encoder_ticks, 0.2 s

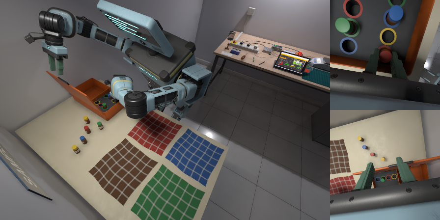R joints 149 40 -89 89 100 -94 38, 564 -210 389, 36 8 -93, 23 -97 1, 50. L joints 125 -5 -103 109 -99 61 40, 325 -153 77, 7 -30 -95, -97 -23 0, 26. Torso joints 389. Base. Camera 638 592 831, -49 -45 -74, -72 69 6
3747,2498,1039,3065,3189,975,2483,50,3474,1994,876,3284,918,2738,2501,26,389,0,0,2048

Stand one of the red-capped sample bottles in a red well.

3747,2498,1039,3065,3189,975,2482,50,3468,1994,870,3283,911,2735,2503,22,389,0,0,2048
